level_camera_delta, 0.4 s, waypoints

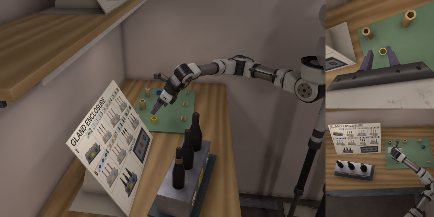R -42 630 1112, -56 82 13, 23 1 97, 39. Base. Camera 708, -1 49 87, 100 1 0

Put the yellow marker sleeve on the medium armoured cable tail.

R492523506500501500500 B500500500
